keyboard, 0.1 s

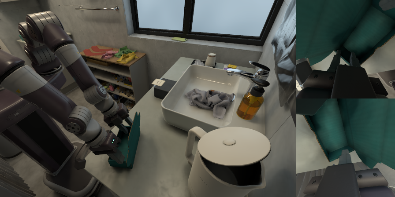R -141 499 251, 39 92 -9, 90 -40 -18, 0. L -124 506 398, 42 91 -2, -88 40 -27, 32. Base. Camera 559, -5 64 76, 100 7 0

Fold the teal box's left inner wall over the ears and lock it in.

L> w1 i2 e3 x1
